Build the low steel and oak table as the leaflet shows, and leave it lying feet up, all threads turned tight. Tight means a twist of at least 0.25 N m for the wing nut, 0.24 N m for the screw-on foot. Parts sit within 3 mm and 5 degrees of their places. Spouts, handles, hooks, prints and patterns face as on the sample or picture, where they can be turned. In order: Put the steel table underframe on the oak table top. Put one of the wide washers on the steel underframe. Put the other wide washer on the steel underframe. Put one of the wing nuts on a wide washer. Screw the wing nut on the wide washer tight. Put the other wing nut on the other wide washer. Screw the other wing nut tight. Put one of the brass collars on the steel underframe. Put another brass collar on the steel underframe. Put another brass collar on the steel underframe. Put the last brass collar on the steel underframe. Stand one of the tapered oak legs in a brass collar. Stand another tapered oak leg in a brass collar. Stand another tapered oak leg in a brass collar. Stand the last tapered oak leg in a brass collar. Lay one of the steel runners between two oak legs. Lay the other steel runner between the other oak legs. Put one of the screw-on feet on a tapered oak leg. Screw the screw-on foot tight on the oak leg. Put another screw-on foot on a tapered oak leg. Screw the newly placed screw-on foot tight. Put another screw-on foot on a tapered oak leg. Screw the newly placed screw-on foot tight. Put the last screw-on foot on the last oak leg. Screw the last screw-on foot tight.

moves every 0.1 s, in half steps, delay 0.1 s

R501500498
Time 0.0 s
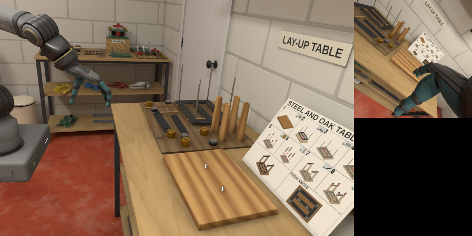C524 R445571429500600500599500516081t513490603i518589604m503590605e347522451

Rm500499500
Ri498500500m500484499
Ri496500500m500463488
Ri496500500m501452468
Ri497500500m502462463
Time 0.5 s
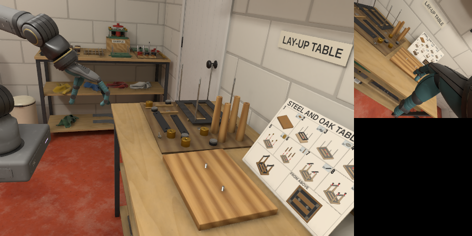C524 R445571429500600500599500516070t513490603i515589604m504555595e347522451

Rm502482471
hold
Rm500498494
Rm500500496
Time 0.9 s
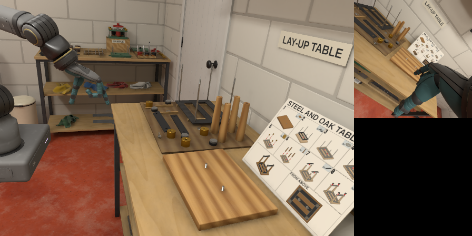C524 R445571429500600500599500516061t513490603i513589604m505537566e347522451

R509494502t500506501i499495501
R516484506t500509500i499490498
R537474512t500511495i500488494m500500499
R560470519t500513488i500487487
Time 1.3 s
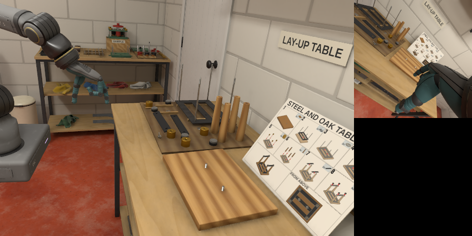C524 R447569430500600500599500516047t513498604i513578603m505537563e349522450

R577470526t500511490i500492492
R585476530t500508499i500493499m500500499
R573486528t500501498i500499498m500499500
R554500522t500502497i500500499m500499500
